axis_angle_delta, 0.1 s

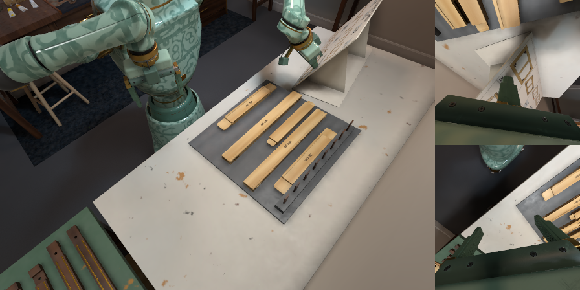R 423 -236 230, 1 0 -100, 42 91 0, 110. L 615 280 126, 28 48 -83, -90 44 -4, 0. Base. Camera 908 -445 688, -44 36 -82, 71 70 -7

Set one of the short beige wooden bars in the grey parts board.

right position: 0.1 0.0 0.0; rotation: 0.37 0.93 -0.03 0.1
left position: 3.5 0.5 -0.2; rotation: -0.23 -0.53 -0.82 0.4; gripper: 0.1
